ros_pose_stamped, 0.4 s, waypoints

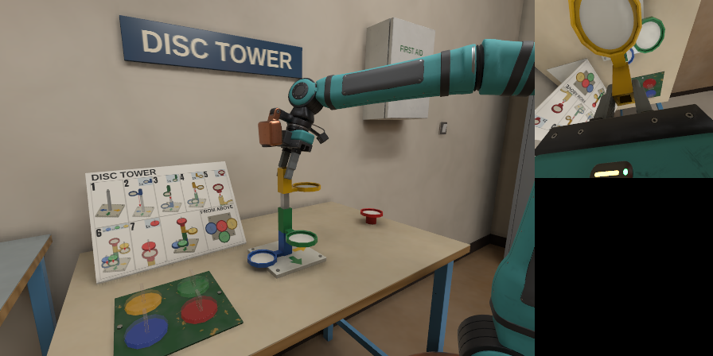R 417 361 251, -7 34 -94, -98 -20 0, 29. Camera -235 631 369, 93 -31 -18, -32 -95 -2
pose: {position: {x: 0.4173, y: 0.3605, z: 0.2509}, orientation: {x: -0.762, y: 0.623, z: 0.136, w: 0.112}}
gripper: {position: 0.0287}

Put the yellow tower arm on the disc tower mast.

pose: {position: {x: 0.4175, y: 0.3610, z: 0.2143}, orientation: {x: -0.762, y: 0.623, z: 0.135, w: 0.112}}
gripper: {position: 0.0146}
